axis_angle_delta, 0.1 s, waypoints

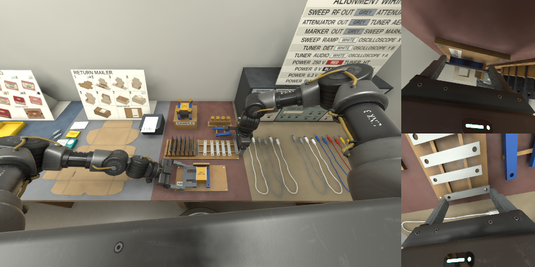R 489 -243 28, 0 0 -100, 100 -5 0, 95. L 338 63 32, -6 -82 -58, 100 -8 0, 95. Base. Head -4 54. Camera 123 -5 670, 59 -5 -81, -8 -100 0

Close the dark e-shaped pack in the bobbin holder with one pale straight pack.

right position: 0.0 0.0 0.0; rotation: 0.15 -0.93 -0.34 0.3; gripper: 8.4
left position: -0.1 -2.2 0.0; rotation: -0.28 0.92 0.28 0.8; gripper: 8.4
head: -0.3 -0.2
